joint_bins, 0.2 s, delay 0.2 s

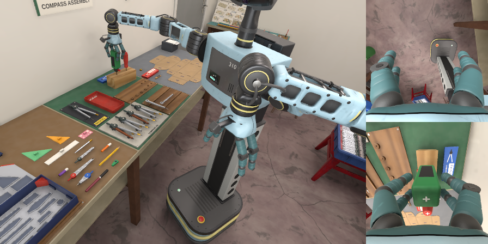R joints 100 99 -97 64 87 -92 34, 290 -709 183, 0 0 -100, 36 -93 0, 52, tips 19 -34 131, 19 34 131, -19 34 131, -19 -34 131. L joints 148 70 -125 120 116 -100 136, 371 289 333, 0 0 -100, 0 -100 0, 112, tips 19 66 131, 19 -66 131, -19 -66 131, -19 66 131. Torso joints 720. Base. Camera 732 516 731, -51 -60 -62, -81 57 11

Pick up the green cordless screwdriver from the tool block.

126 127 125 126 131 132 127 120 128 128 128 128 128 128 128 128 128 128 128 128 128 128 128 128 128 128 128 255 128 128 128 128 128 128 128 128 128 128 128 128 128 128 128 128
